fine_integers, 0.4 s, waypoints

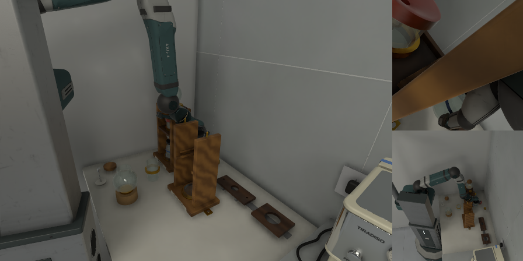R 221 -496 129, -8 -14 -99, 44 -89 9, 51, tips 15 10 124, 21 77 125, 3 77 125. Base. Camera -520 -253 540, 87 -28 -41, -29 -96 4
22143,-49592,12918,29417,6733,-1657,5148,1499,1042,12447,2108,7672,12531,349,7708,12541,0,0,0

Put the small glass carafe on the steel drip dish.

18696,-35436,14631,29360,6451,-1201,3678,1615,2451,12331,2127,6788,12406,376,7126,12427,-3,0,0
